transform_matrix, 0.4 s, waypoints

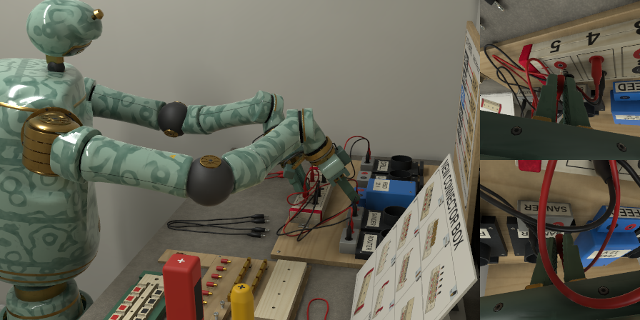R 726 -233 74, 57 -8 -82, 12 99 -1, 9. L 632 -157 74, 24 -52 -82, 91 42 0, 9. Base. Camera 192 -1384 625, 22 91 -34, 97 -24 -3
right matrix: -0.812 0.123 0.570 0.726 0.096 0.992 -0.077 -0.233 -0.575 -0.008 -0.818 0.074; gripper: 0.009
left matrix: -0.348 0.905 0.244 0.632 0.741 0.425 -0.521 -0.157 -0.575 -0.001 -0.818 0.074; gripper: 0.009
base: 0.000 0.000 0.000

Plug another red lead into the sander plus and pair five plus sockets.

right matrix: -0.812 0.124 0.570 0.727 0.097 0.992 -0.077 -0.232 -0.575 -0.007 -0.818 0.067; gripper: 0.000
left matrix: -0.352 0.905 0.238 0.619 0.742 0.425 -0.519 -0.148 -0.571 -0.006 -0.821 0.074; gripper: 0.000
